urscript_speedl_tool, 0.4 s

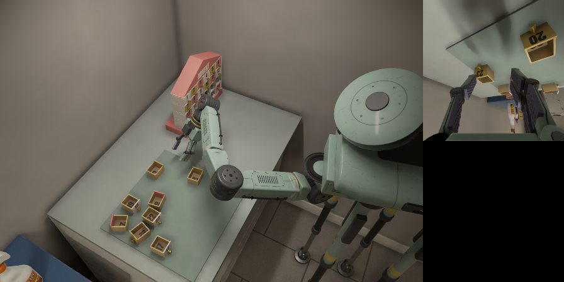R -147 1147 909, -51 79 -34, 55 0 -83, 64. Base. Camera 1255, -1 76 65, 100 1 0

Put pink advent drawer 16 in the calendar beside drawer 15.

speedl(in_tool([-0.112, 0.079, 0.102, -0.44, -0.01, -0.54]), a=5)
rq_move(119)
set_base([0.000, 0.000, 0.000])
